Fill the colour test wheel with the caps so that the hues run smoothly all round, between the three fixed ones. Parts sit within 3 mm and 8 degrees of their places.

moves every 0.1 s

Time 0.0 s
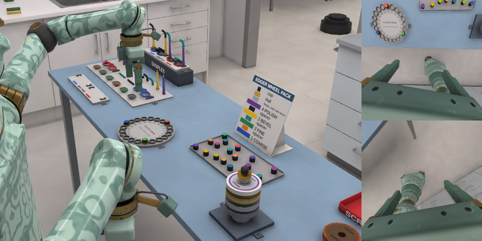C528 R478655405500600500511500401110e451614339 L466644586500600500534500406110e396608591

hold
B501501501
B503502505
L500500500 B505505510
B508507515
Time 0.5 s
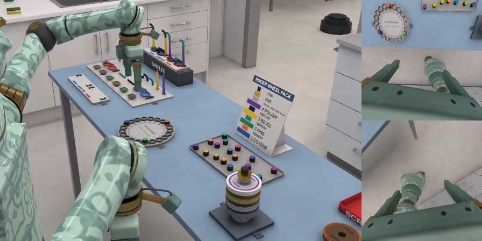C528 R481655408500600500513500401110e454614341 L464644589500600500535500406110e395608593

B511510520
B513513524
B515515529
R499499501 B518517533
B520519538
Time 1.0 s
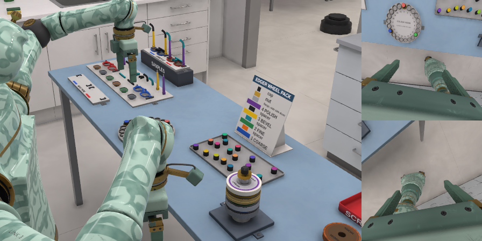C528 R491654427500600500523500403110e471614356 L457644605500600500545500411110e389608601

B522522542
B523524545
B525526548
B527527551
B528528554
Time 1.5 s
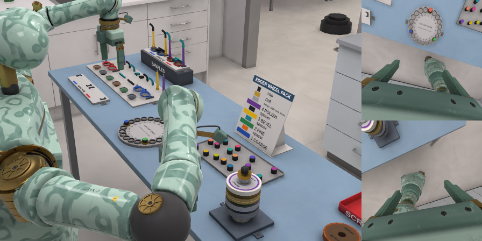C528 R505654461500600500539500408110e496614386 L441644631500600500559500420110e375608615

B529529556
B530530557
B530531558
B531531560
B531531560
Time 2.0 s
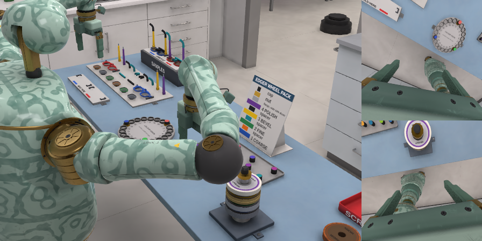C528 R514655506500600500558500418110e521614430 L415644658500600500575500434110e354608628

B531532560
B531532559
B530531559
B530530558
B529529556
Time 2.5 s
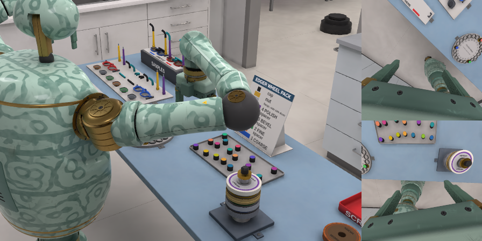C528 R513655552500600500574500433110e536614480 L384644680500600500587500452110e331608637

B528528553
B527527551
B525526548
B523524545
B522521542
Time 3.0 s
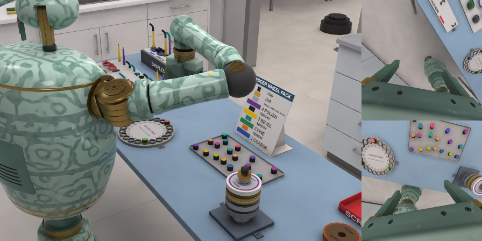C528 R505655589500600500585500447110e540614523 L355644692500600500595500468110e310608640

B520519538
B518517533
B515515529
L499499499 B513513525
B511510520
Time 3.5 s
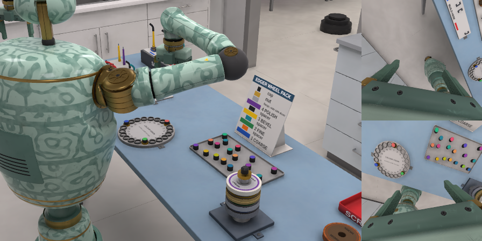C528 R497654611500600500590500456110e539614551 L336644697500600500598500478110e296608640

B508507515
B505505510
hold
hold
hold
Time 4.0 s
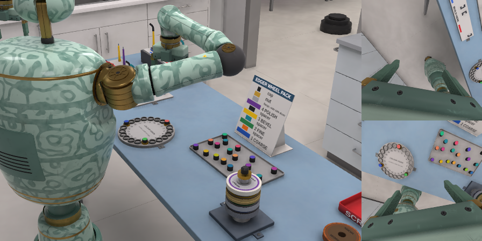C528 R495654615500600500591500458110e538614558 L332644697500600500598500481110e293608640

hold
hold
hold
hold
hold
hold
